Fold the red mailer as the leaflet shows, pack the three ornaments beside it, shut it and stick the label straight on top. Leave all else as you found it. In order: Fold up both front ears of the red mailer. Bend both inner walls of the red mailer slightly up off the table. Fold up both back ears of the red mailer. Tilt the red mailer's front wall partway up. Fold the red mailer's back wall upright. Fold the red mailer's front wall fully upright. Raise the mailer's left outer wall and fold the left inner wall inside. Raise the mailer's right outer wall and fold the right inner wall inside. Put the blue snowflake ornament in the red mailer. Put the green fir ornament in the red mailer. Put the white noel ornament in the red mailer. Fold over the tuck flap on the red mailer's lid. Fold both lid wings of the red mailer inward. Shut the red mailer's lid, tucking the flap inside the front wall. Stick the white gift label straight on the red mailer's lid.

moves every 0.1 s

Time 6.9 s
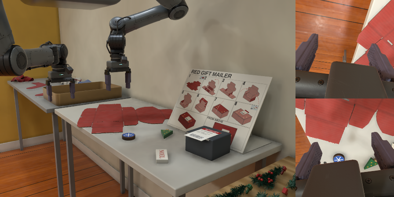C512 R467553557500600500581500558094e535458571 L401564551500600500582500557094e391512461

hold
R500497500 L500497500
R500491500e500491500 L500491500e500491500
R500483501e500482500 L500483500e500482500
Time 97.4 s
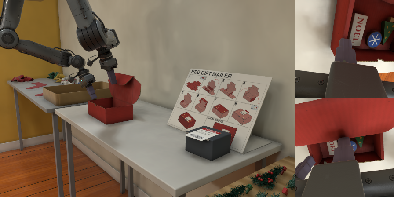C512 R459552592524596517556500417000e452493497 L428575609538592489553469421000e330494582

R513511507e513495509
R512508507e509495508
R511505506e506496507
R506502504
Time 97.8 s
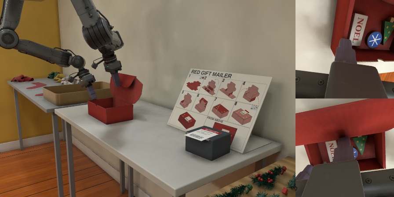C512 R464555595524596517556500417000e456491501 L428575609538592489553469421000e330494582

R500501499500499500500 L500505501501500500511
R489499491501493498500 L499492503502504499500
R479498482503487496500 L499478507504509498513
R477498478504484496500 L499475509505513497500
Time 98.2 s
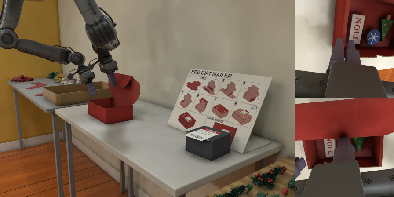C512 R457554590525594523567501426000e460489495 L428569611539591489545471416013e329494583

R482498477504483497510 L498483511505515496506
R492498476504482497507 L498488513506516495500
R501497476504483498509e536469475 L498489512506517496500
R510496476504483499500 L498490512506517496500
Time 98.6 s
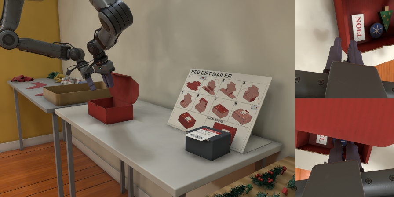C512 R455553580521591535584501446010e475478484 L426563616542590487521477405015e327494588

R515496476504483499503 L498490513505517496505
R516497476504483499500 L497491512505516496500
R516496477504483499513 L498490512506516496500
R516496476504483499500 L498490512506517496500
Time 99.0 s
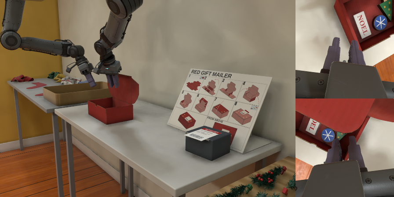C512 R463551569512589545595502469017e484465471 L425559621544589484495485401020e326494597

R517496476504483499505 L498490512505517496504
R517496476504483499500 L497490512505516496500
R516496477504483498503 L498490512505516495500
R516497480504483499500 L500490512504517495500
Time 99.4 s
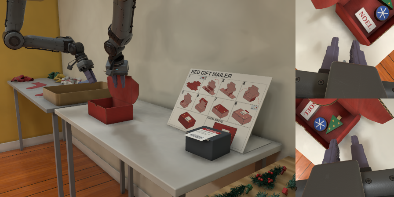C512 R470549559502586552600501495025e486454458 L424554626545587480469494405024e325493607

R518496484504483500500e505478488 L503489513503517496500
R522494492504483501500 L509489514501517496500e512496535
R523494498504483501500 L513489513499518495503e516493544
R523493506504483502500 L517488515497518496500e520489551
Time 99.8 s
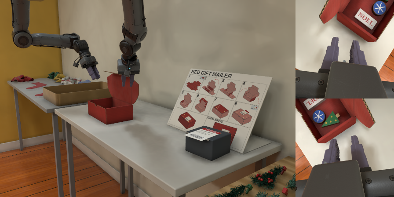C512 R479547556486582556598502522025e488446455 L428550632544584468445498417024e329491622

R523492509503483503500 L519487514496517496500e525484552
R524492511503483503500 L521487515495517496500e528481549
R524493510503483503500 L520488514495517497500e533479545
R524493510503483503500 L520488515496517497500e536477541
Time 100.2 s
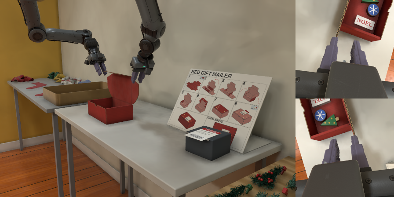C512 R490543560468578554589504546025e493445463 L437544639538579452425496434027e342484644

R523493509503485502500 L518489514496516496500e535476534
R514496506502491501500 L510493509497510498500e522484519
R504499501
L499501498
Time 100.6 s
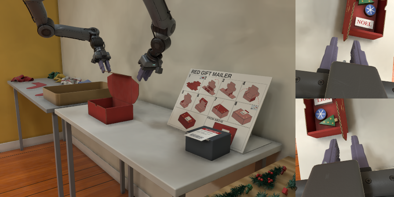C512 R495542563461576552583504556025e496444470 L440541642533577445417496444027e352477653

R500500499500500500500
hold
hold
R494511507500500499500 L504510492501500499500e499500500
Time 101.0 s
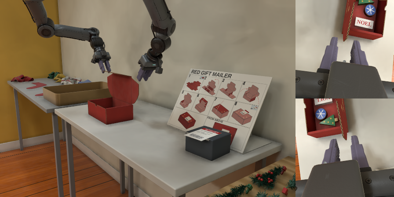C512 R495542563461576552583504556025e496444470 L441542642534577445418496444027e352477653

R488521514501500498500 L508520484501500498500e499499501
R485524516 L507524482501500498500e500501499
R488522514501500498500 L507522484501499498500e501505495
R493513508 L505513490
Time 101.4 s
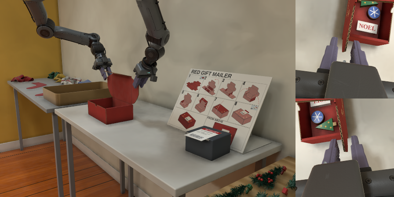C512 R490551569463576552582501557025e495450476 L444551635536576446418499443027e352478652

R497505502 L501505496501500500500
L501500500
R500500500500500500488 L500500500500500500486
L500500500
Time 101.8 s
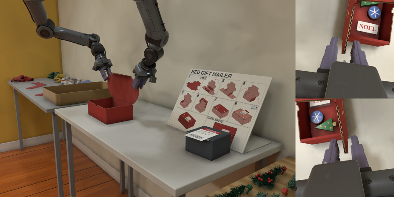C512 R489552569463577553582501557025e495451477 L444552634536577447418499443027e352478652

hold
hold
R500499500500500500487 L500500500500500500487
hold
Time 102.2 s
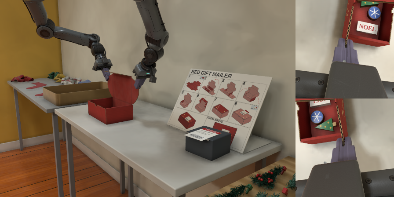C512 R489552569463577553582501557002e495451476 L444552634536577447418499443002e352478652

R500500500
hold
hold
R499500499500504500500 L499500500500496500500
R497500499500508500500 L497500498500491500500
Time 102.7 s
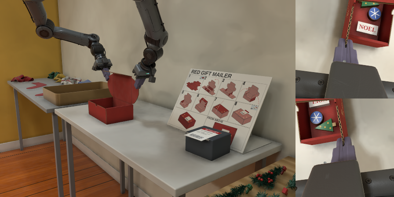C512 R489552569466577554585501553002e495451475 L444552634538577448420499440002e351478652

R494500497500513500500 L494500496500487500500
R492500496500517500500 L494500495500484500500
R491500496500518500500 L494500494500482500500
R492500497500518500500 L494500493501481500500
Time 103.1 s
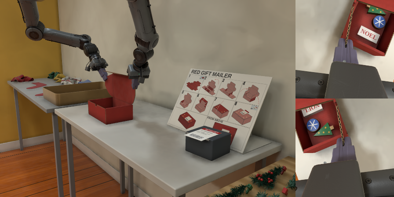C512 R485552567480577561595500531002e491453467 L441552631549577459437499422002e339481647

R492500499500518500500 L495500493500481500500
R492500499500519500500 L496501493500481500500
R492500500500519500500 L496500493500482500500
R492500500500518500500 L496500493500482500500
